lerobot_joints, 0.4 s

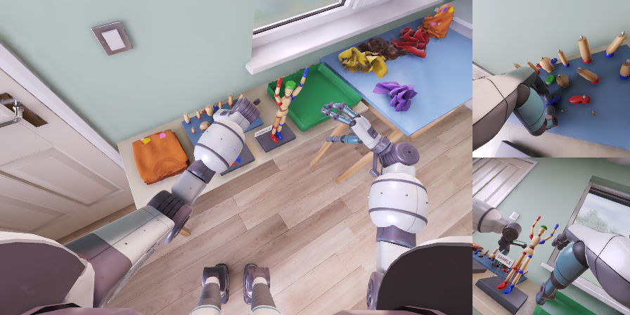R joints 10 21 21 89 116 -69 -88, 593 -354 903, 56 66 -50, 33 38 87, 119, tips 21 -14 152, 30 130 154, 6 130 154. L joints 36 1 -34 79 -23 -97 87, 694 57 731, 0 0 -100, -52 -86 0, 2, tips 24 -41 132, 27 -73 135, 9 -55 81. Torso joints 545. Base. Camera 124 0 1505, 47 0 -88, 1 -100 0
{"right_j1.pos": 9.5, "right_j2.pos": 20.9, "right_j3.pos": 21.2, "right_j4.pos": 89.5, "right_j5.pos": 116.4, "right_j6.pos": -69.3, "right_j7.pos": -87.6, "right_grip.pos": 100, "right_thumb_x.pos": 21.3, "right_thumb_y.pos": -13.6, "right_thumb_z.pos": 151.9, "right_index_x.pos": 29.9, "right_index_y.pos": 129.7, "right_index_z.pos": 153.6, "right_middle_x.pos": 5.8, "right_middle_y.pos": 130.3, "right_middle_z.pos": 154.5, "left_j1.pos": 35.7, "left_j2.pos": 1.4, "left_j3.pos": -33.8, "left_j4.pos": 78.6, "left_j5.pos": -23.3, "left_j6.pos": -97.2, "left_j7.pos": 87.0, "left_grip.pos": 2, "left_thumb_x.pos": 24.0, "left_thumb_y.pos": -41.1, "left_thumb_z.pos": 132.2, "left_index_x.pos": 26.9, "left_index_y.pos": -72.8, "left_index_z.pos": 134.6, "left_middle_x.pos": 8.6, "left_middle_y.pos": -54.8, "left_middle_z.pos": 81.0, "t1.pos": 544.7, "forward.pos": 0.0, "left.pos": 0.0, "turn_left.pos": 0.0}

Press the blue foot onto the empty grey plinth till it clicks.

{"right_j1.pos": 9.6, "right_j2.pos": 21.0, "right_j3.pos": 21.2, "right_j4.pos": 89.5, "right_j5.pos": 116.4, "right_j6.pos": -69.3, "right_j7.pos": -87.6, "right_grip.pos": 100, "right_thumb_x.pos": 21.2, "right_thumb_y.pos": -13.5, "right_thumb_z.pos": 151.9, "right_index_x.pos": 30.0, "right_index_y.pos": 129.5, "right_index_z.pos": 153.6, "right_middle_x.pos": 5.7, "right_middle_y.pos": 130.2, "right_middle_z.pos": 154.5, "left_j1.pos": 35.8, "left_j2.pos": 1.4, "left_j3.pos": -33.7, "left_j4.pos": 79.1, "left_j5.pos": -23.1, "left_j6.pos": -97.8, "left_j7.pos": 86.4, "left_grip.pos": 0, "left_thumb_x.pos": 24.1, "left_thumb_y.pos": -43.4, "left_thumb_z.pos": 131.6, "left_index_x.pos": 26.9, "left_index_y.pos": -70.5, "left_index_z.pos": 133.9, "left_middle_x.pos": 8.6, "left_middle_y.pos": -55.0, "left_middle_z.pos": 80.8, "t1.pos": 544.6, "forward.pos": 0.0, "left.pos": -0.1, "turn_left.pos": 0.0}
